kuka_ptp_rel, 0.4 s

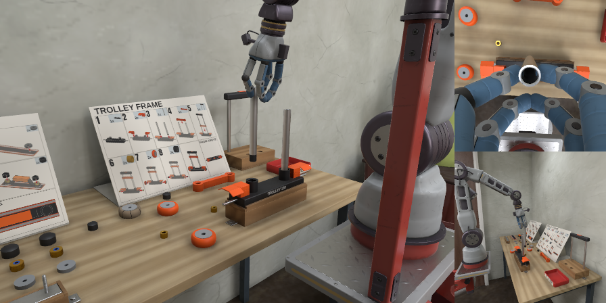R joints -1 -11 127 0 52 86, 673 7 314, 22 1 -98, 8 -100 1, 12, tips 18 -14 144, 18 14 145, -18 5 146, -18 -4 146. Torso joints 343. Base. Camera 55 660 426, 72 -63 -28, -66 -75 0

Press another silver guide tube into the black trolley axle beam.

PTP_REL {A1 -7.21, A2 -4.49, A3 5.37, A4 -1.09, A5 -0.73, A6 3.78}
GRIP(0.0)
